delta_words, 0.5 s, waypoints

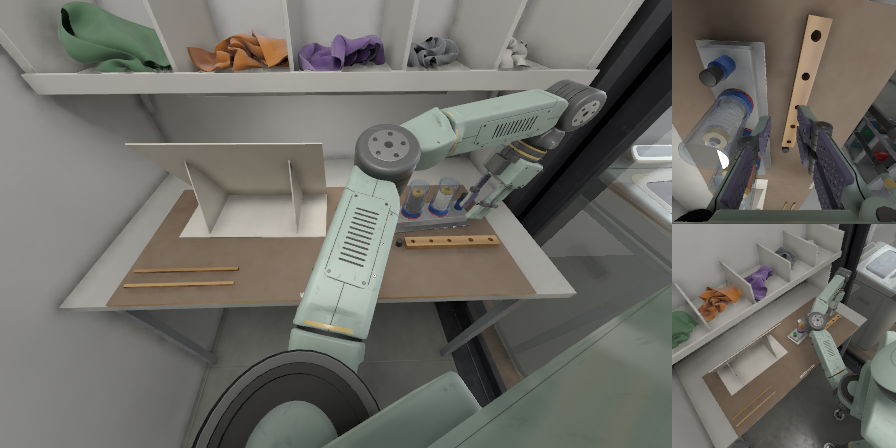R 344 384 418, -29 96 -5, 17 0 -99, 30. Base. Head -24 47. Camera 1307, 0 73 68, 100 0 0

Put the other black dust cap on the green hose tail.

R left 42 up 5 near 21 ccw 34 B500500500
